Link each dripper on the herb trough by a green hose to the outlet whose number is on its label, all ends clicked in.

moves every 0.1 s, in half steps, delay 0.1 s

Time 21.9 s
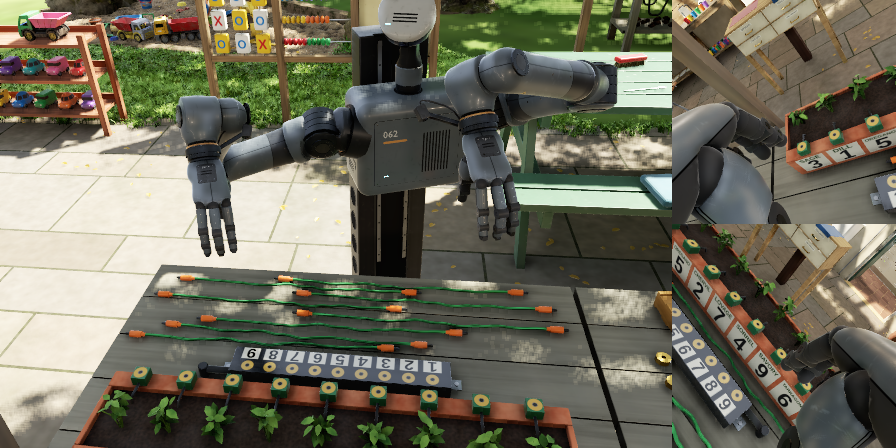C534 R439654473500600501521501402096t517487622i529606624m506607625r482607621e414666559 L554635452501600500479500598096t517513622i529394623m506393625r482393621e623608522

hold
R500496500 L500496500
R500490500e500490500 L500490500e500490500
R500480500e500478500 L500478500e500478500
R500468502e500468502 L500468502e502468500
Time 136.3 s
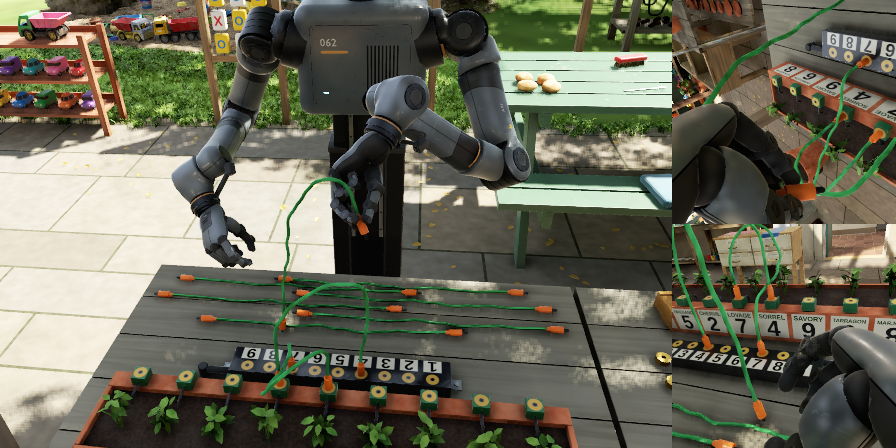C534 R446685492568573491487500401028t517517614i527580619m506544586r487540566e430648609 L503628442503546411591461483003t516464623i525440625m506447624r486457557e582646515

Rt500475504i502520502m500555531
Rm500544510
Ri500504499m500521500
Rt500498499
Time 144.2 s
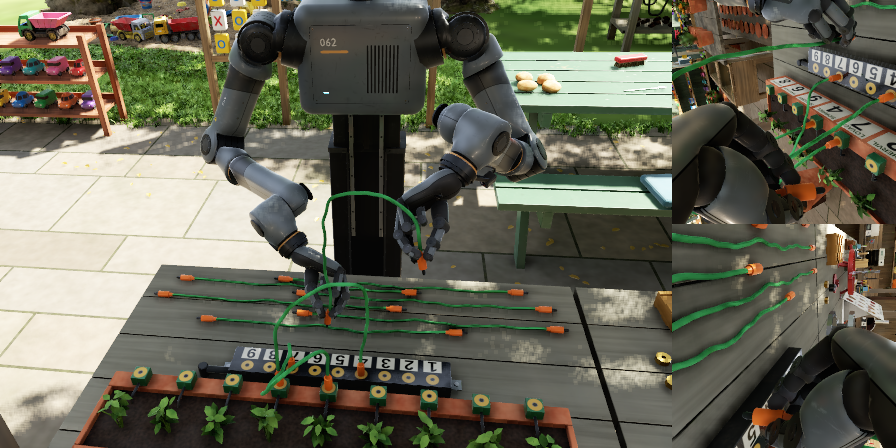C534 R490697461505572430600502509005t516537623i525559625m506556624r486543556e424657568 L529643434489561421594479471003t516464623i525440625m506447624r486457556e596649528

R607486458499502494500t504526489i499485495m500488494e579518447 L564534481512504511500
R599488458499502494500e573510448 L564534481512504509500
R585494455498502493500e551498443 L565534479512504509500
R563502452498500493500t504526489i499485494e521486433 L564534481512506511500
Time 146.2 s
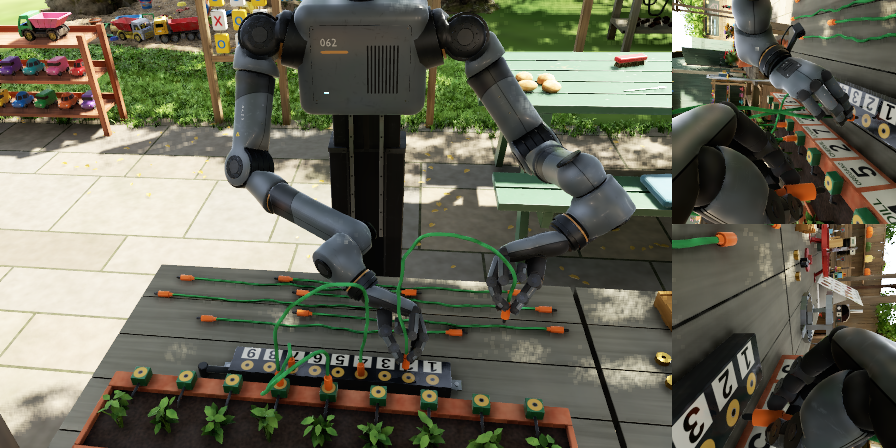C534 R524700434510570429599491506004t515536624i525559625m506556624r486543556e443653535 L564662424469572438592506461003t516463623i525440625m506448624r486457556e603644527

R507510496
R505508497
R502506499
R500508502
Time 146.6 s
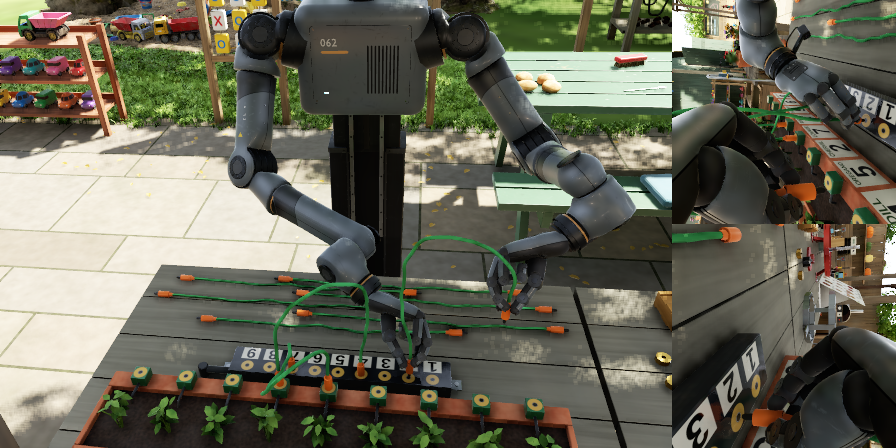C534 R525702433510570429599491506004t515536624i525559625m506556624r486543556e445653534 L564662424469572438592506461003t516463623i525440625m506448624r486457556e603644527

R500508502
R500510502
R500508500
Rt504521493
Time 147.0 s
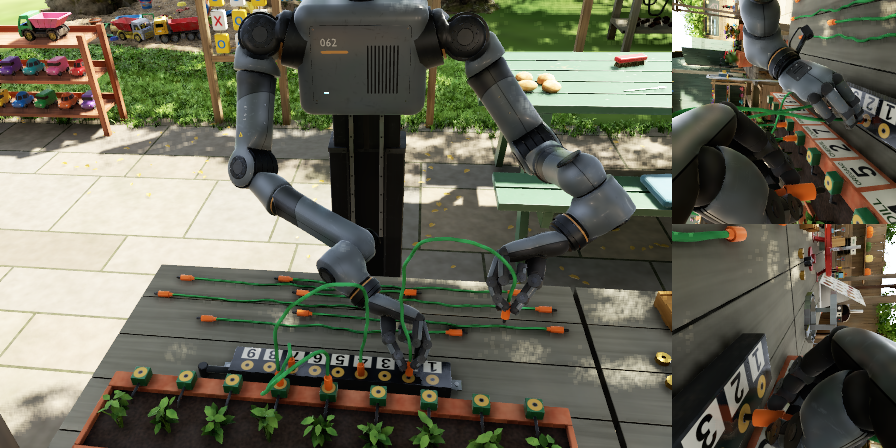C534 R525704433510570429599491506004t515536624i525559625m506556624r486543556e446653534 L564662424469572438592506461003t516463623i525440625m506448624r486457556e603644527

R500506502t504524491i499487495m500489495
Rt505526489i499486494m500488494
Rt505527488i499485494
R498508500502500499500t506532485i499483493m500485492
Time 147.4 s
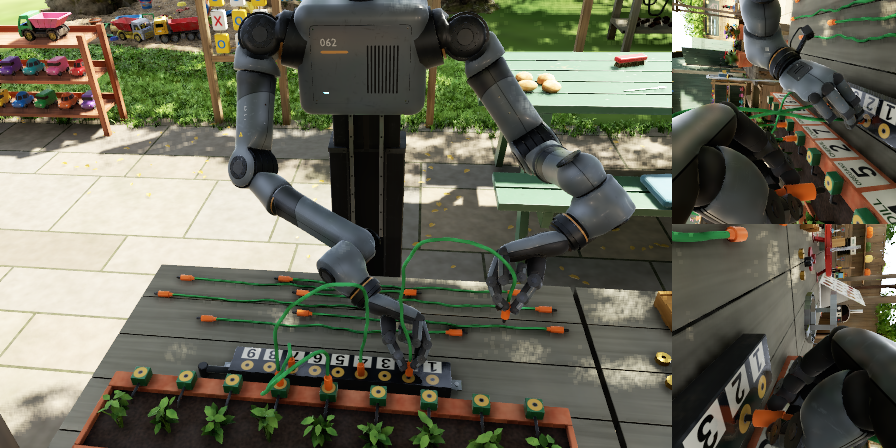C534 R525704433510570429599491506004t515536624i525558625m506556624r486543556e446653534 L564662424469572438592506461003t516463623i525440625m506448624r486457556e603644527

R497514497505498495500t508542476i498477489m500480488
R493522494510498494500t509543475i498476489m500479488
R490528491
R487532493504500499500m500479487
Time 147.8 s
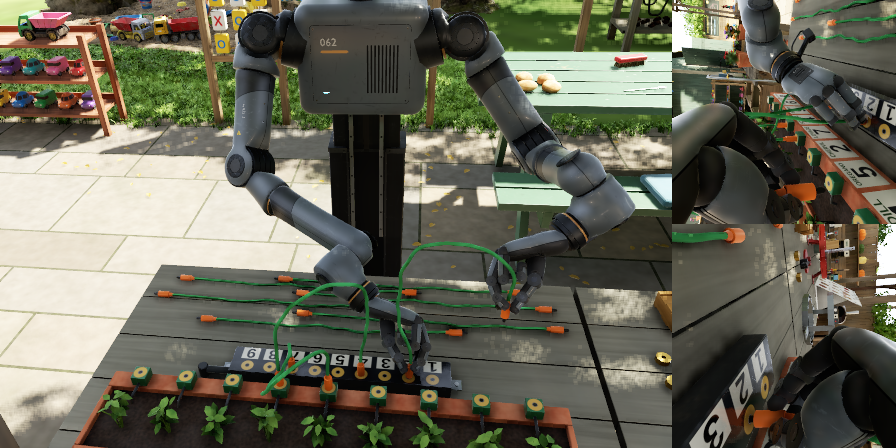C534 R525705432514571431599487506003t513538623i525558625m506556625r486543556e444651531 L564662425469572438592506461003t516463623i525440625m506448624r486457556e603644527

R487538495
R485544494
R483548492
R484546490
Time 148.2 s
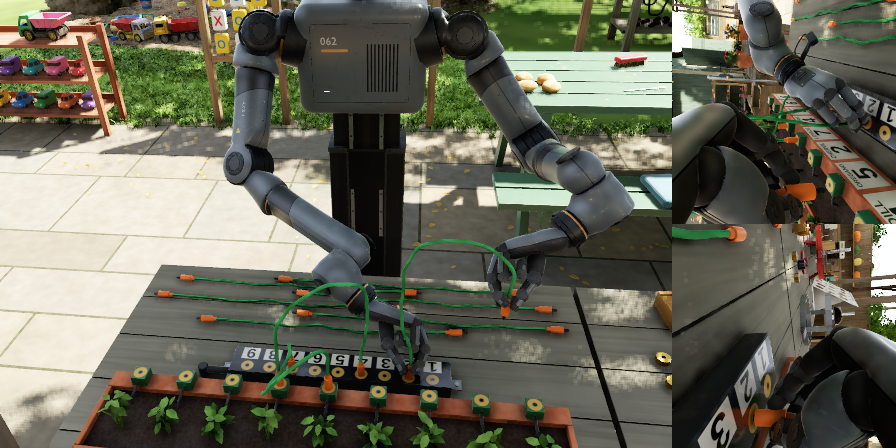C534 R525707432515571431599486507002t513538623i525559625m506556624r486543556e444650529 L564661426469572438592506461003t516463623i525440625m506448624r486457556e603644528

R487530493
R493516496
R499504498
R502496500
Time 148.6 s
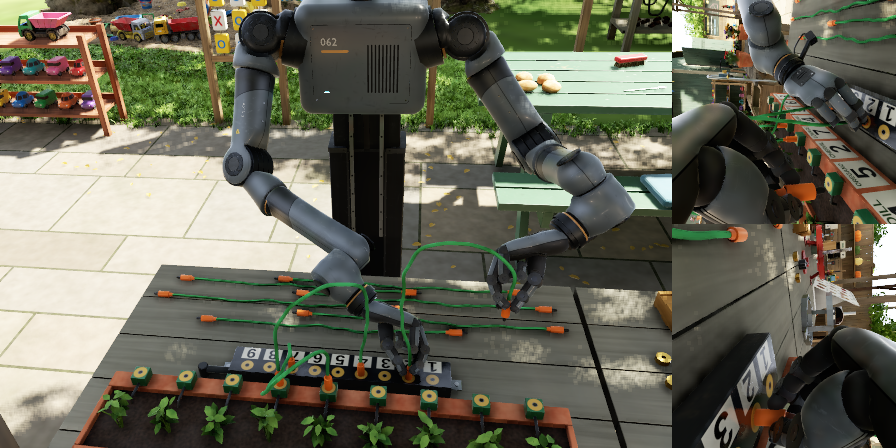C534 R525707432515572432599486507003t513538623i525559625m506556624r486543556e443650530 L564662425469572438592506461003t516463623i525440625m506448624r486457556e603644528

R502498500
R500500500
R500502500
hold
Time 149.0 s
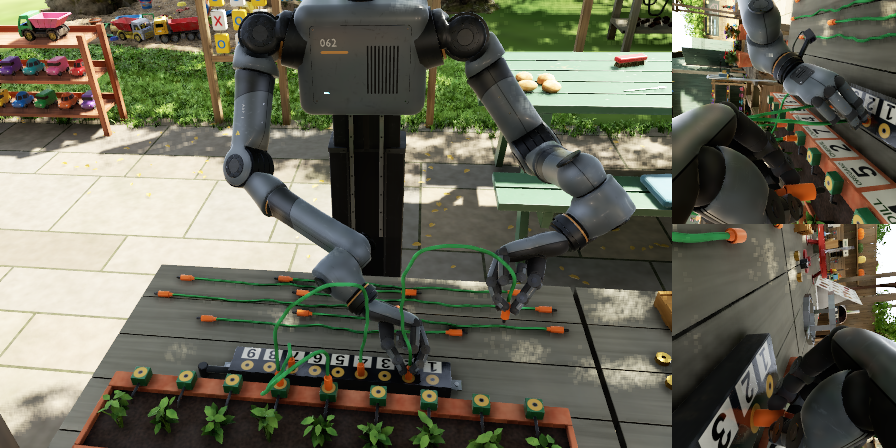C534 R525707432514572432599487506003t514538623i525559625m506556624r486543556e444651530 L564662424469572438592506461003t516463623i525440625m506448624r486457556e603644527

hold
hold
Rt509539478i498478490m500481489r500499501
Rt506520491i499490495m500493495r500498504
Rt504497499i500504499m500507499r500499507
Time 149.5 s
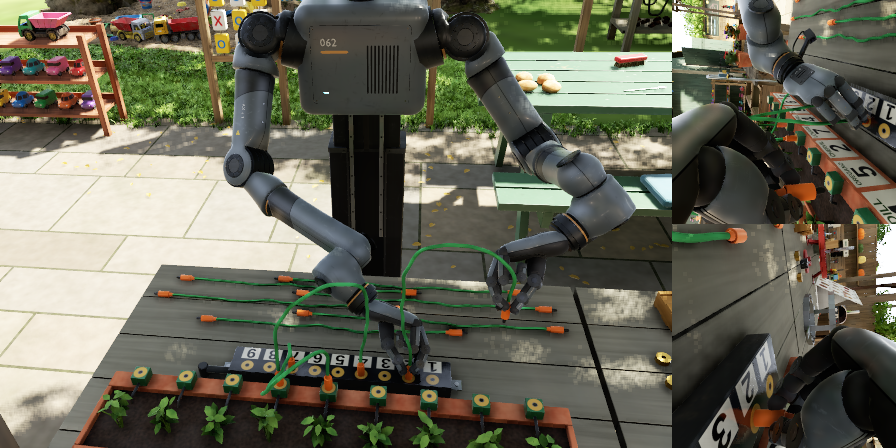C534 R525707432514572432599487506003t514538623i525559625m506556624r486543556e444651530 L564662424469572438592506461003t516463623i525440625m506448624r486457556e603644527

R500500500t503488501i501509500m500512501r500498509
R500496510t503486501i501509500m500512501r500498508 L500500500502502499500
R499492520t501488501r500499507
R497482538t500496500i500502500m500502500
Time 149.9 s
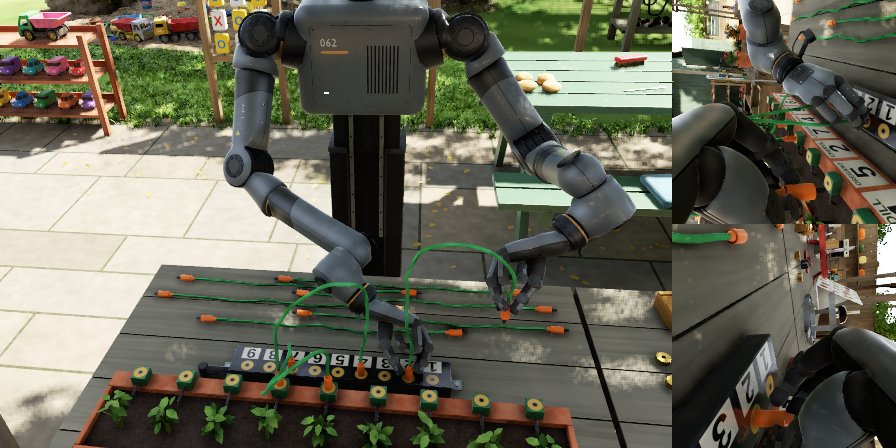C534 R525706433514572432599487506021t517529624i525566625m506567625r487540566e443651531 L564662424469573439592506461003t516463623i525440625m506448624r486457556e603644527

R494472556m500499500r500501500 L496500499
R489462571t500502500r500500498e478528573 L484502498
R481456578 L466506496
R457458574 L436510491
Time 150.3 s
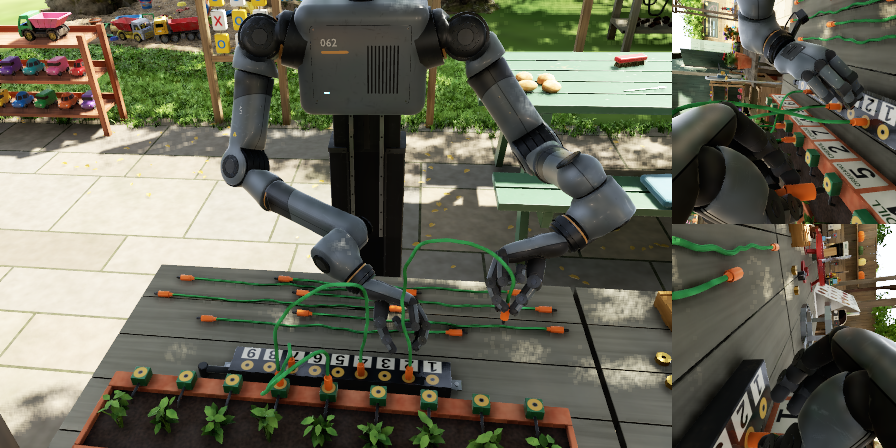C534 R524701444514572432599487506027t517525624i525568624m506568625r487540568e439656542 L563662424469573439592506460003t516463623i525440625m506448624r486457556e603644526

R433464564 L411516484500498498500
R410474548 L391522481
R392482537 L382524479
R383484531e403454544 L380524479502500500500
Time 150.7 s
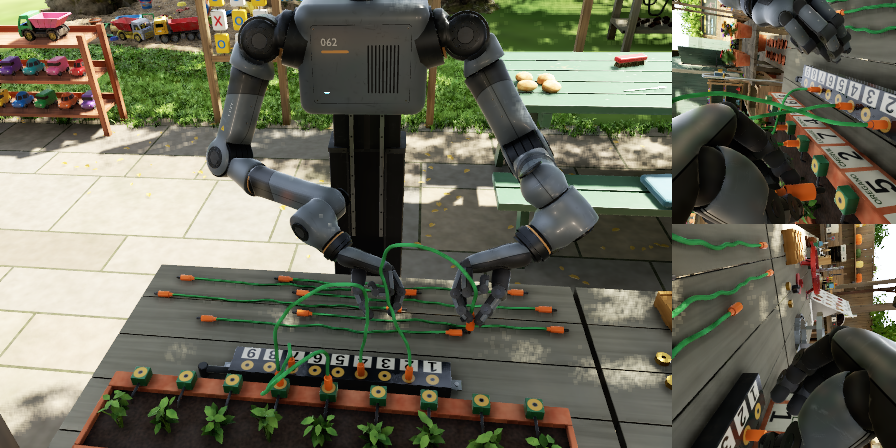C534 R511693458514572432599487506026t517526624i525568624m506568625r487540567e426656556 L545666421470574439592505461003t516463623i525440625m506448624r486457556e596646523

R381484530 L384524480
R381484530 L397528477500500500500
R381486530 L414532473
R390486529500500502500 L439534471500500500500
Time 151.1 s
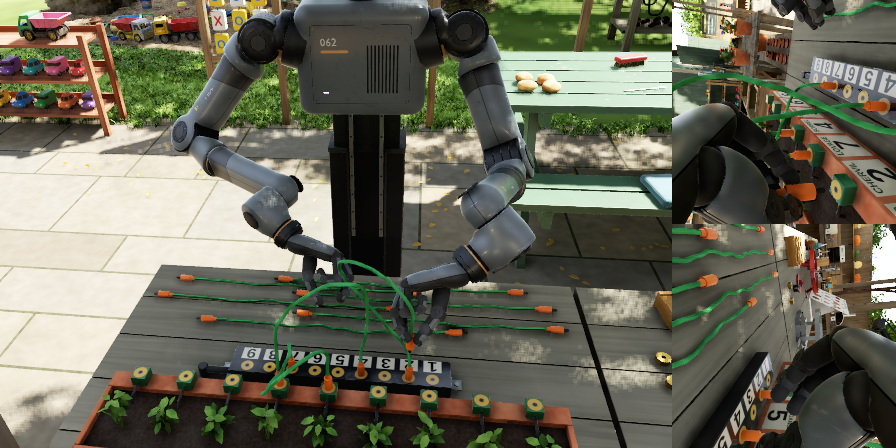C534 R486689465514573432599487506026t517526624i525568624m506568625r487540567e405644565 L521671416470574440592506461003t516463623i525440625m506448624r486457556e584646515

R405488524e435410521 L462536470
R432492516e456430512 L481528475500500500500
R456494510e474454506 L494518484
R478496505e487476503 L500510492
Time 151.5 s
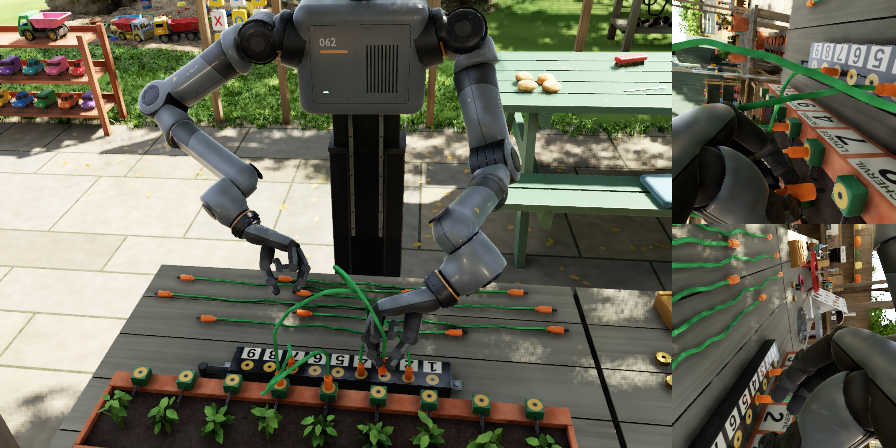C534 R465687470513572432599488506026t517526624i525568624m506568625r487540567e390625570 L511678410470574440592506460003t516463623i525440625m506448624r486457556e576643509

Re496492501
R500500500
hold
hold
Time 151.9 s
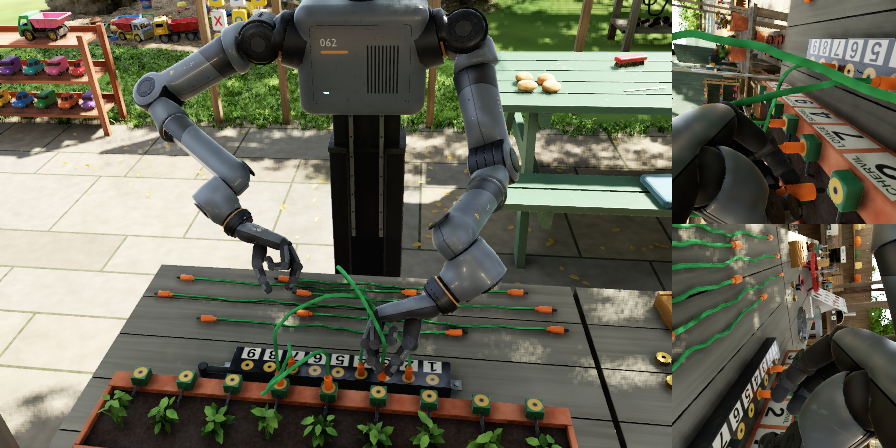C534 R462687471513573432599488506026t517526624i525568624m506568625r487540567e389622571 L511679409470574440592506460003t516463623i525440625m506448624r486457556e575643508

hold
L495506497
L491512494
L490514491
L492512492
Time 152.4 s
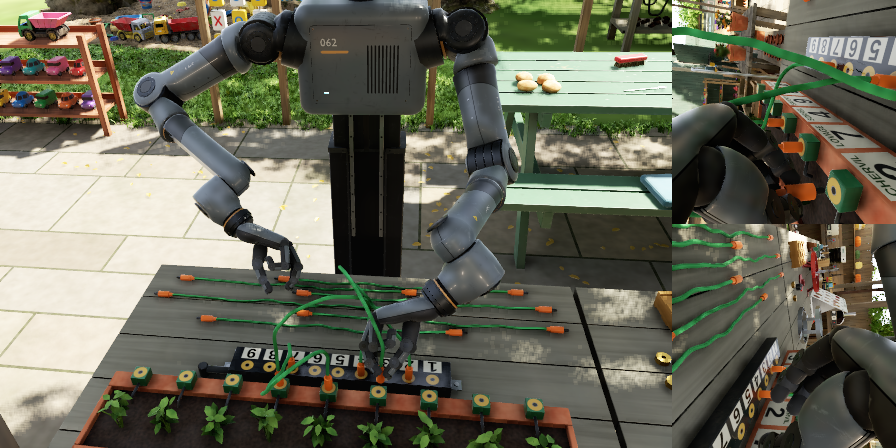C534 R463687471513573432599488506026t517526624i525568624m506568625r487540567e389622570 L510681408470574440592506460003t516463623i525440625m506448624r486457556e574643508

L495510497
L500508500
L502508500
L500508500
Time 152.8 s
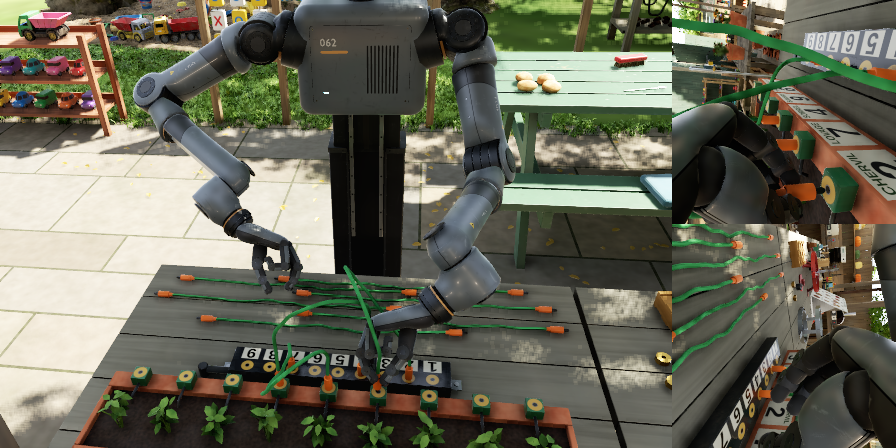C534 R462687471513573432599488506026t517526624i525568624m506568625r487540567e389622571 L509683407470574440592505461003t516463623i525440625m506448624r486457556e572642507

L500508502
L500510502
hold
L500508500
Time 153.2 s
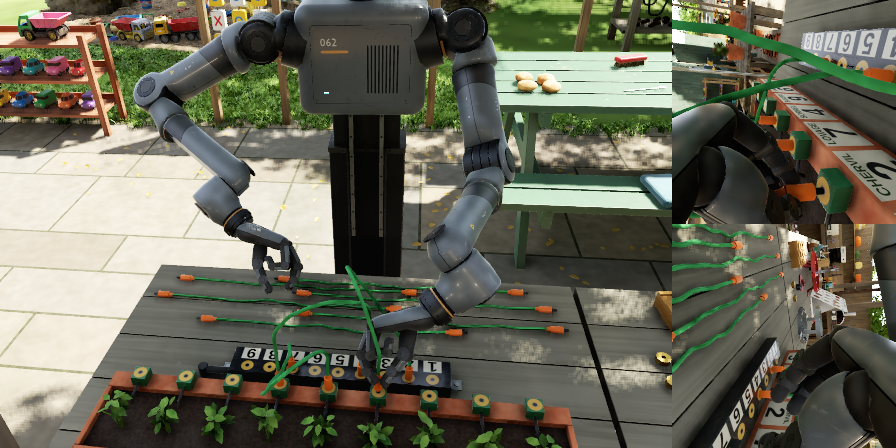C534 R463687471513573432599488506026t517526624i525568624m506568625r487540567e389622571 L509684407470574440592505461003t516463623i525440625m506447624r486457556e572642507

hold
hold
L503516497504500501500t506464481i498521491m500516490
L503524495505500503500t507459476i498524489m500519488
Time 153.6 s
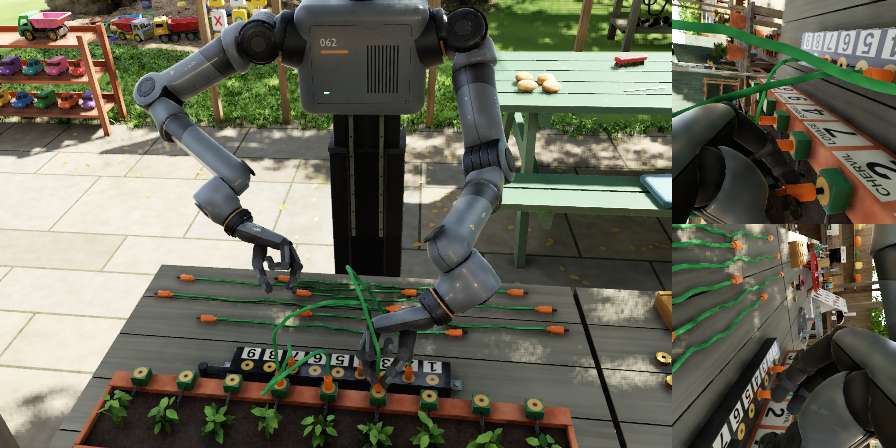C534 R463687471513573432599488506026t517526624i525568624m506568625r487540567e389622571 L509684407470574440592505461003t516463623i525440625m506447624r486457556e572642507

L506530493t508459476
L509534490
L511540488
L514546487
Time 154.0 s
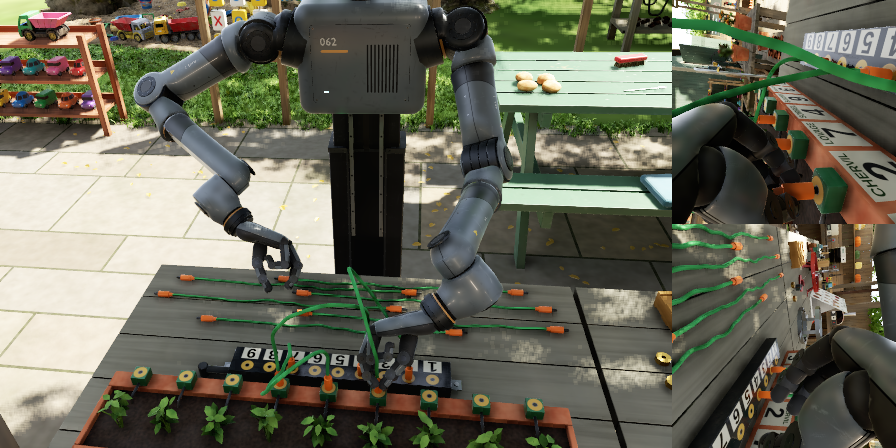C534 R462686471513572432599488506026t517526624i525568624m506568625r487540567e389622571 L509686406468574441591508460001t514461622i525440625m506448623r486457556e570641505

L516550485
hold
L512532495
L507504506
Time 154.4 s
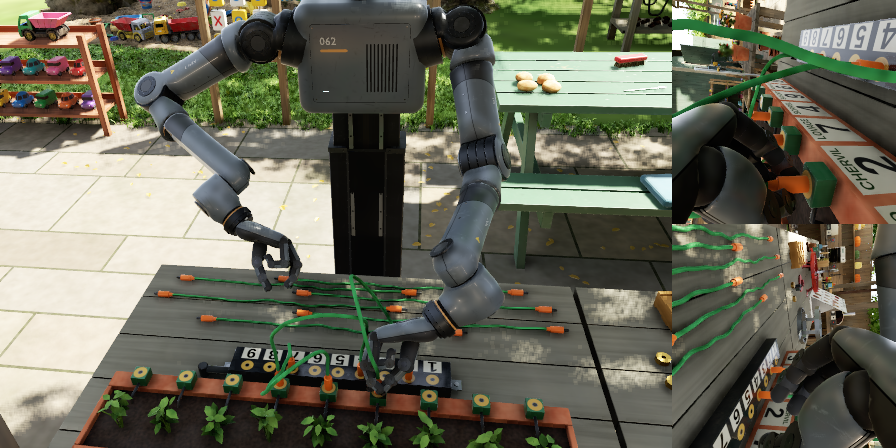C534 R462687471513572432599488506026t517526624i525568624m506568625r487540567e389622571 L510689405467574441591509460000t514456620i525437626m506453621r486457556e569639504

R504498499500498500500 L505488514t508466479i498527488m500514492
L502480517
hold
L504488516t507465478i498527487m500514491
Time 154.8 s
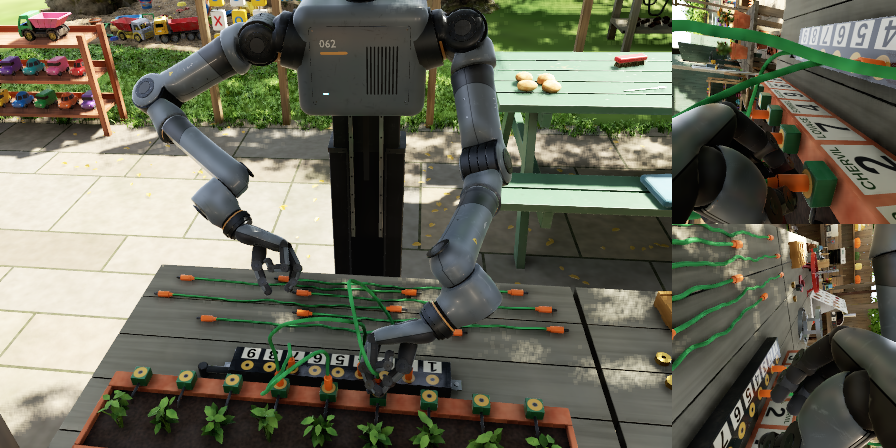C534 R462687470513573433599488506026t517526624i525568624m506568625r487540567e389622570 L509688405468575442592508461000t516456621i525439626m506454621r486457556e570641505

L504488516
L504488516
R501496506 L502488515
hold
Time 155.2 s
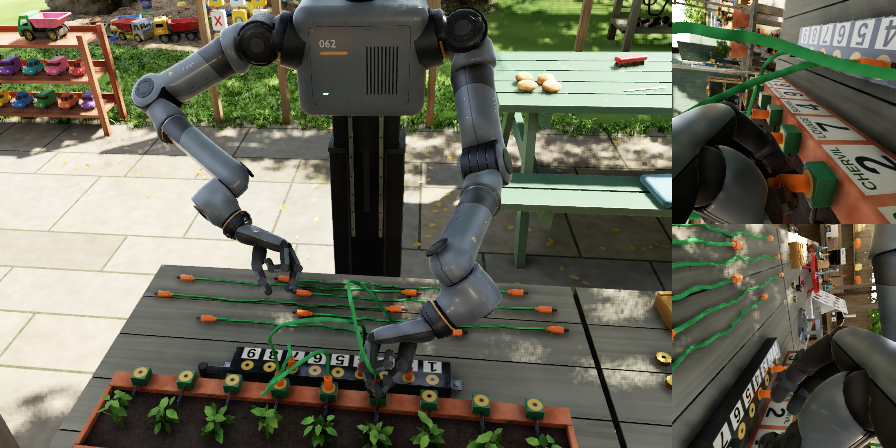C534 R462687470514573433599487506026t517526624i525568624m506568625r487540567e389622570 L509688405469574441592508461000t516456621i525440625m506454621r486457556e570641506

hold
hold
Rt499496501i500505502m500496498 Lt507464478i498527488
Rt499484502i501517503m500484486
Rt500471501i503529501m500479471
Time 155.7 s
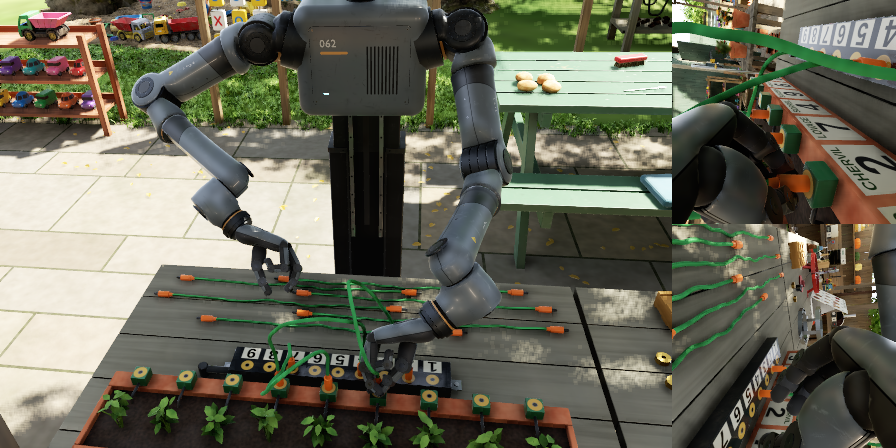C534 R462687470514573433599488506027t517525624i526570625m506567624r487540567e389622570 L509688405469574441592508461000t516456621i525440625m506454621r486457556e570641506

Rt500468497i503530497m500482460 Lm500514491
Rt501477496m500492467
Rm500497484
Rm500499494
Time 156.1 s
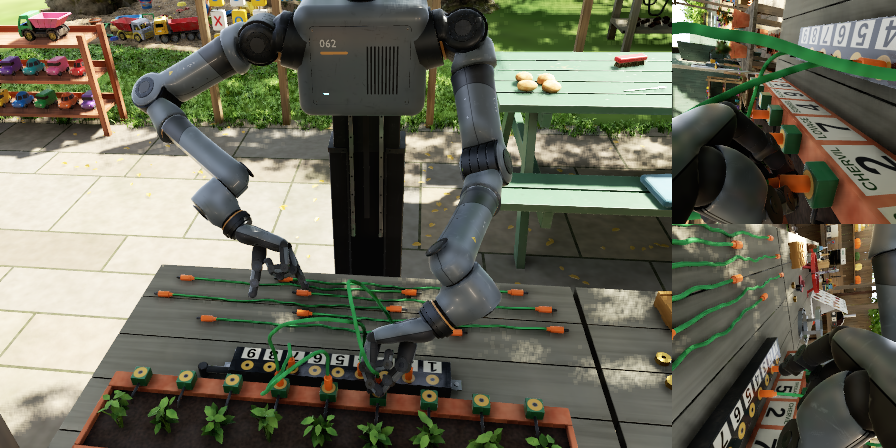C534 R462687470514573433599488506065t517492623i529602625m506544583r487540567e389622570 L509688405469574441592508461000t516456622i525440626m506455621r486457556e570641506

Rm500500496
hold
hold
hold
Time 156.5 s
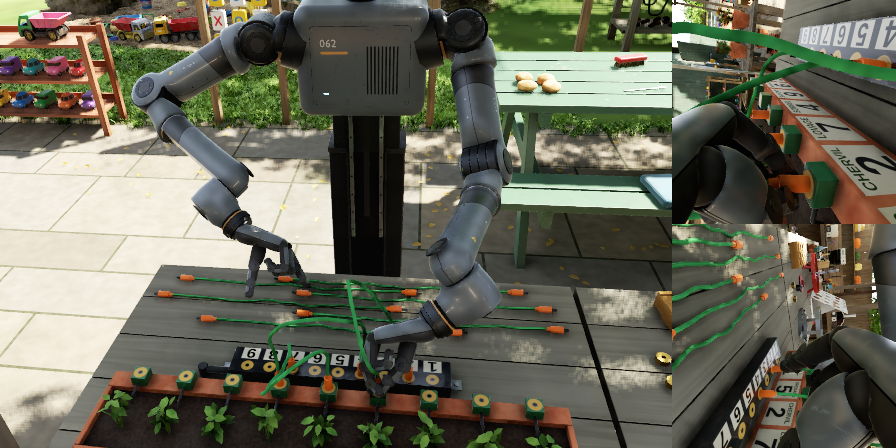C534 R462687470514573433599488506069t517488622i529604624m506544575r487540567e389622570 L509688405469574441592508461000t516456622i525440626m506455621r486457556e570641506

R487500511503516495500t500510502i500496501 Lt507465479m500513492
R471504516511532490500t500515502i499491501 Lt504479489i499516493m500502497r500501503
R462506520514540487500t500516497i499489500 Lt501503499i500501497m500486502r500502508
R458508519514542485500t500511494i500493499e537550575 L504488517t500517502i501492499m500479503r500501507
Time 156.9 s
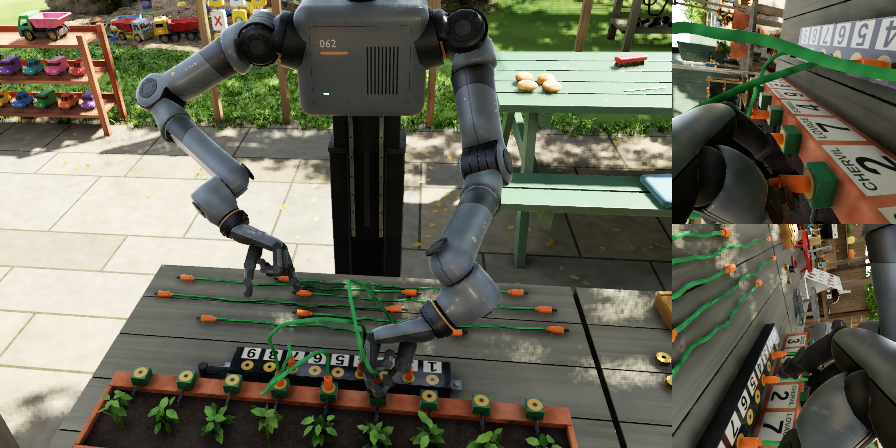C534 R458688471507576435598483491054t517499624i528595627m506544575r487540567e389623575 L509688405469574441592508461000t516457622i525440626m506454621r487458557e570641506

R456508518514544485500t500510487 L508484525t501519502i501492499m500480503r500500507
R454510518514546487500t500511487i500494492 L514484528t502516501i501492500r500501507
R453512513515546487500t500511490i500490486 L520482538t501507501i500497500r500501505
R452514509516546485500t500511495i500489485 L526476554t500501500r500501501
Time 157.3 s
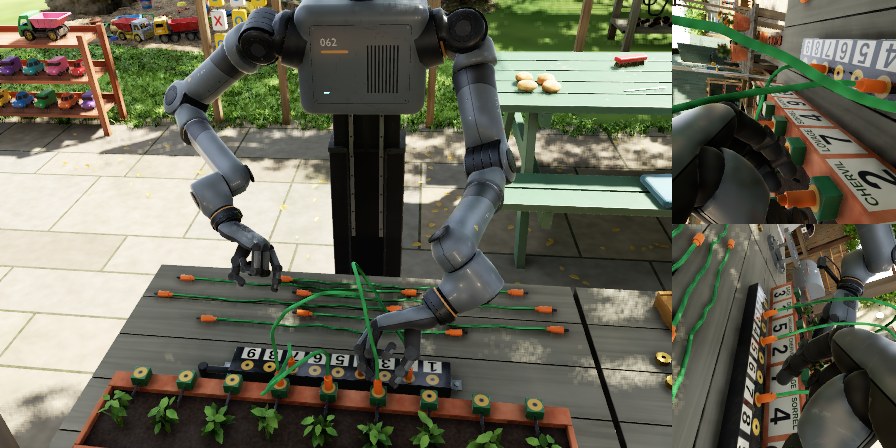C534 R449690475496582444587475458034t518514610i527585622m506544575r487540567e399634590 L511685410469575441592508461028t517476623i526431624m506432624r487460567e573643509

R454510509516544485500i500490491 L535468575t499498500i500501500r500500499
R455510514516544485500i499490497 L542458591i500501500
R455510516514546487500t500502500i499490499 L545454602e553530585
R453510513514546487500i500494499 L551456603500500498500t500501500i500499500m500498500e550524589
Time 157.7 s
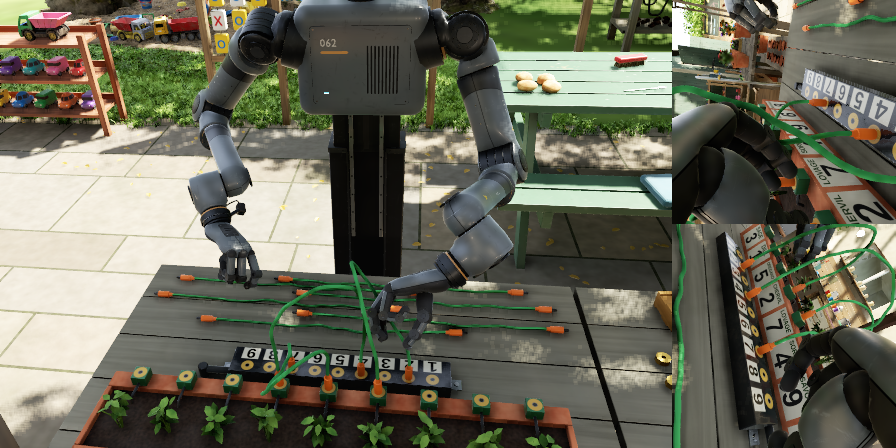C534 R438693477490589457566473430018t518523607i526571610m506544575r487540567e413643600 L518678427469575441592508461027t517475623i525432624m506432624r487460567e584651522

R454510511516544485500i500496499 L562468591499500496500
R454512509516544485500t500501500 L574480578499500494500
R454512509516544485500t500502500i500499500 L590496561498502491500i500499500
R454510509516544485500t500501500i500498500r500500499e563528489 L605510549497502487500
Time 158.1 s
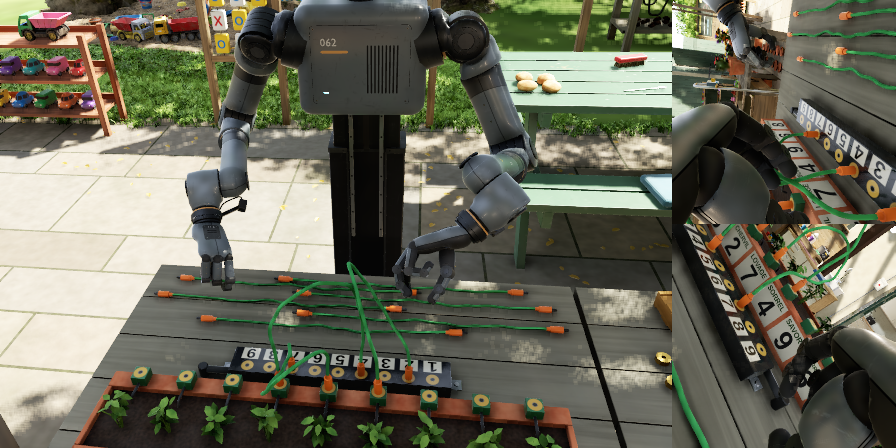C534 R428695480488595471536477410014t518524608i526566608m506544575r487540567e427651603 L532671446472575441592504461030t517476623i526430624m506430624r487460567e595654541

R454510509515544487500t500505498i499494498m500500498r500500498 L614520540496500484500
R456510512515544487500t500501500i500499500m500500501r500500499 L619524535494500482500e542480562
R459514515516544485500i500502501m500500501r500500501 L619526534494502482500e537480559
R465518516516544485500r500500501e527514482 L615524535496502483500
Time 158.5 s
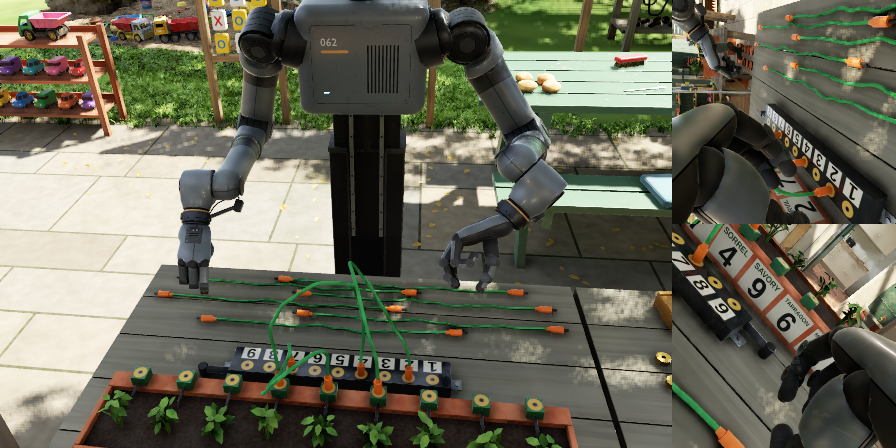C534 R419698483491599486503486401009t518527607i525563608m506544574r487540566e439656600 L557676455480576438591491460030t517476623i526430625m506430624r487460567e606650555

R475522519515540487500e513506491 L607522533496500483500
R486522521513536489500e504500499 L594520527496500484500
R496518517508526492500e501500502 L571516522497500489500
R499514514505516495500e499498504 L546510513498500493500
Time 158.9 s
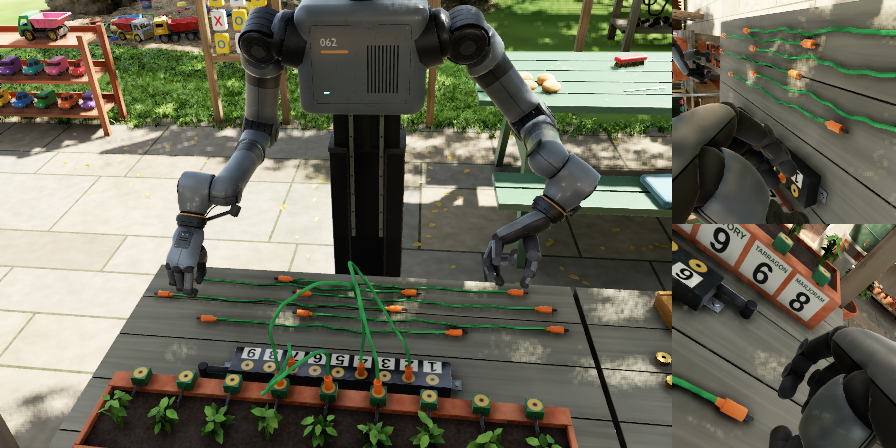C534 R414702488499600498474498403012t518526608i526566609m506544575r487540567e443657598 L579680461488575435590480460030t517476623i526430625m506430624r487460567e612646566

R500508508504508499500e499498504 L521504505
R500504502 L506500501
R500502500500500500500
hold
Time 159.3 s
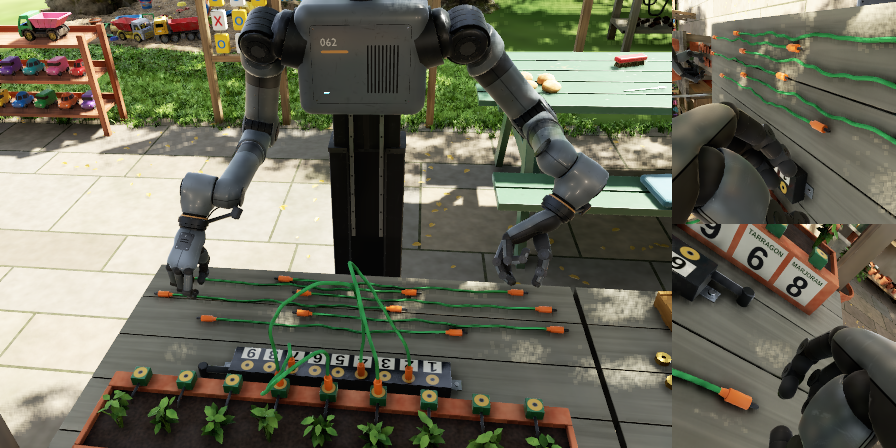C534 R414704489500600500469500405012t518526608i526566609m506544575r487540567e443657599 L583681463489575435589478460030t517476623i526430625m506430624r487460567e613644569

R502502499 L500500500
R510522484
R518542469e493508478
R519554465e481506477
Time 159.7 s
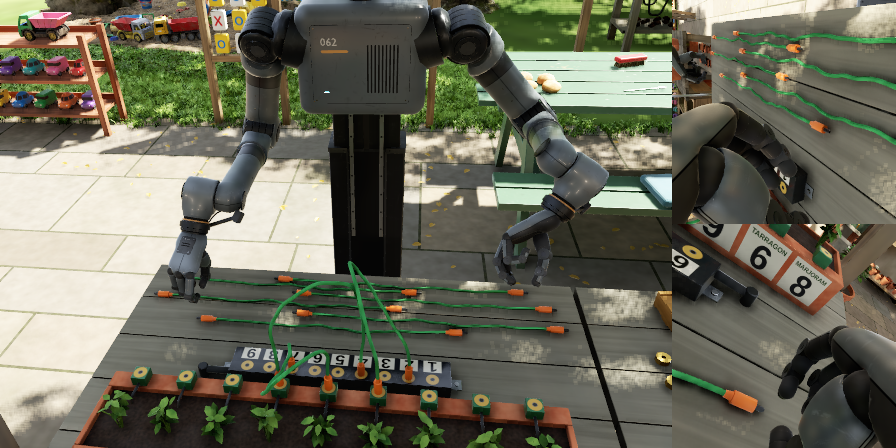C534 R416707487500600500469500405012t518526608i526566609m506544575r487540567e443658598 L583681463490575435589478460030t517476623i526430625m506430624r487460567e613644569

R515554473e489506477
R511548482
R509540490
R503528495
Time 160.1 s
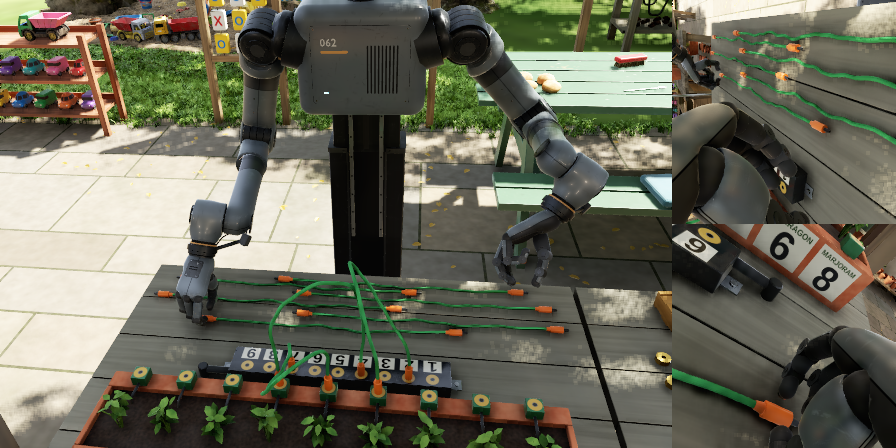C534 R419718482500600500469500405012t518526608i526566609m506544575r487540567e441659592 L583681463490575435589478460030t517476623i526430625m506430624r487460567e613644569

R500518498
R500508502
R500506502
hold
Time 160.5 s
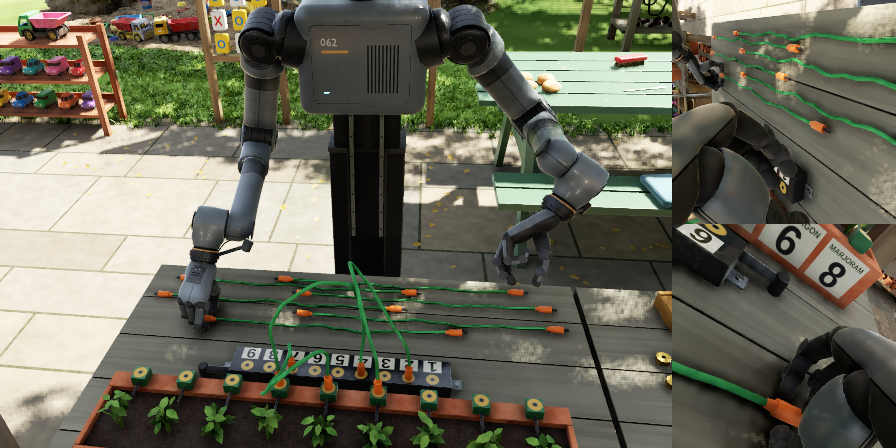C534 R419721482500600500469500405011t518527607i526566609m506544575r487540567e442660591 L583681463490575435589478460030t517476623i526430625m506430624r487460567e613644569

Rt500502501i500498501
Rt500505500i500496500
Ri500495500
Ri500495500
Ri500496501
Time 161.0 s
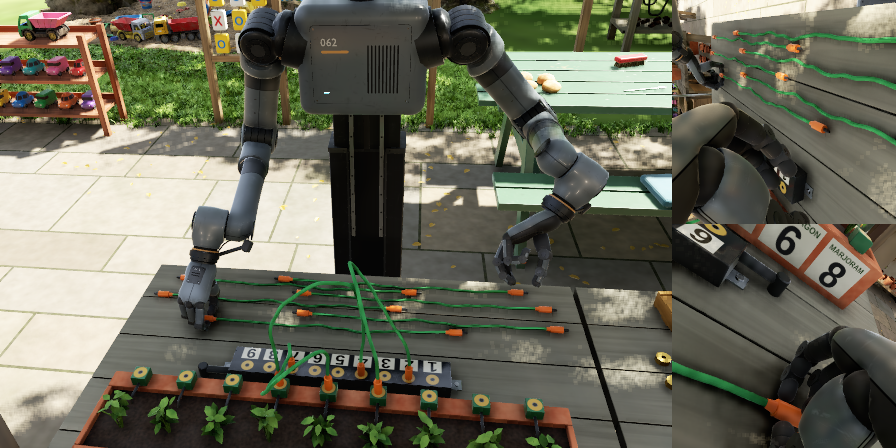C534 R419721482500600500469500405006t518530607i525562608m506544575r487540567e442660591 L583681463490575435589478460030t517476623i526430625m506430624r487460567e613644569

Ri500496501
Rt500502501i500496501
R499506504502498500500t500500499i500498499
Rt501506497i500494496m500500497r500500498
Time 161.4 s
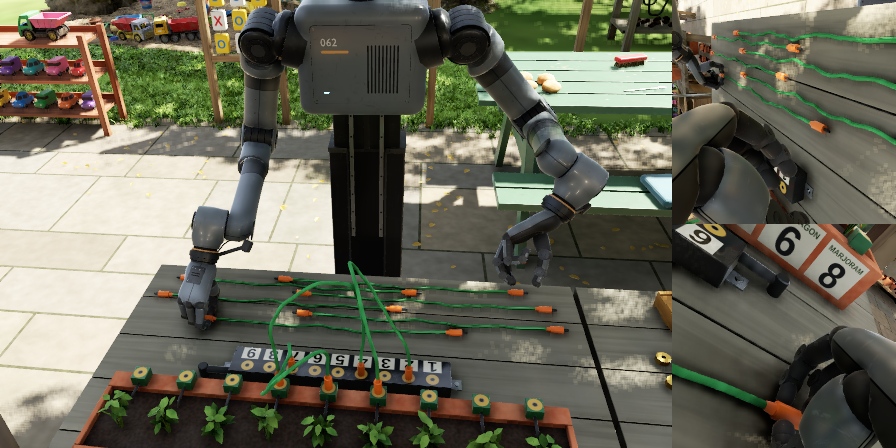C534 R419721481500600499469499405003t518531607i525558609m506544575r487540567e442660591 L583681463490575435589478460030t517476623i526430625m506430624r487460567e613644569

Rt501511495i499489493r500500497
Rt501513494i499488493m500500497r500500497
Rt502514495i499488494m500500497r500500497
Ri499488494m500500497r500500497
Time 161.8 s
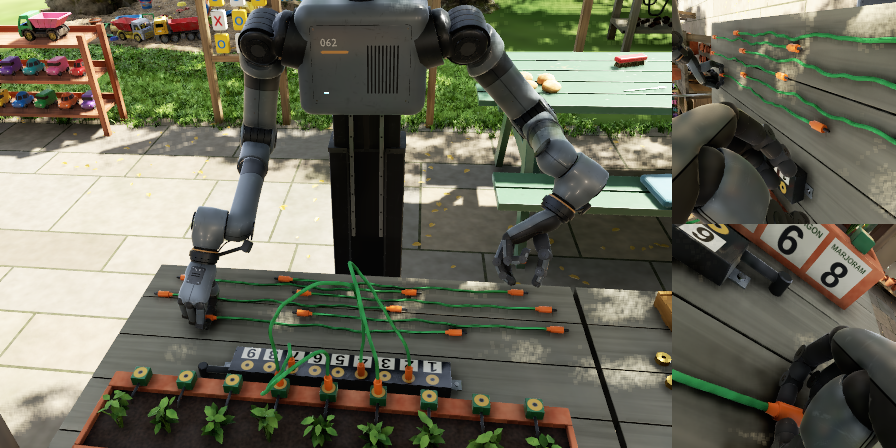C534 R419721482500600500470500405000t516533606i525556607m506544572r487540564e442660591 L583681463490575435589478460030t517476623i526430625m506430624r487460567e613644569

Rm500500497r500500497
Rm500500497r500500497
hold
R500504502m500500497r500501497
